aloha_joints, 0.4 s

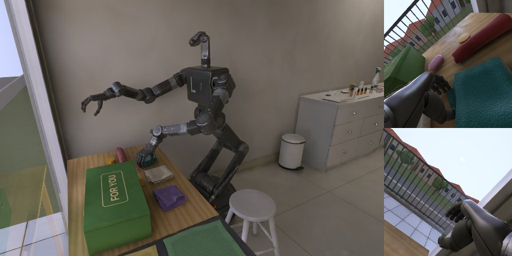R joints 66 17 -41 67 11 -55 38, 755 -172 1033, 50 -2 -87, 86 -4 50, 50, tips 15 14 125, 21 79 125, 4 79 125, -13 79 122, -28 82 110. L joints 57 26 -86 83 23 -58 71, 532 80 718, 0 0 -100, -100 8 0, 47, tips 15 -16 124, 21 -77 125, 4 -78 126, -13 -78 121, -28 -80 109. Torso joints 297. Base. Camera 1001 1274 1419, -53 -77 -35, -82 57 -1
[0.987, 0.446, -1.495, 1.446, 0.407, -1.011, 1.231, 0.49, 0.015, -0.016, 0.124, 0.021, -0.077, 0.125, 0.004, -0.078, 0.126, -0.013, -0.078, 0.121, -0.028, -0.080, 0.109, 1.146, 0.303, -0.718, 1.175, 0.189, -0.961, 0.656, 0.52, 0.015, 0.014, 0.125, 0.021, 0.079, 0.125, 0.004, 0.079, 0.125, -0.013, 0.079, 0.122, -0.028, 0.082, 0.110, 0.297, 0.000, 0.000, 0.000]

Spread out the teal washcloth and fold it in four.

[0.983, 0.445, -1.497, 1.444, 0.401, -1.008, 1.234, 0.22, 0.016, -0.035, 0.121, 0.021, -0.066, 0.124, 0.004, -0.071, 0.124, -0.013, -0.070, 0.121, -0.028, -0.073, 0.109, 1.147, 0.303, -0.718, 1.174, 0.189, -0.962, 0.656, 0.52, 0.015, 0.014, 0.125, 0.021, 0.079, 0.125, 0.004, 0.079, 0.125, -0.013, 0.079, 0.122, -0.027, 0.081, 0.109, 0.297, 0.000, 0.000, 0.000]
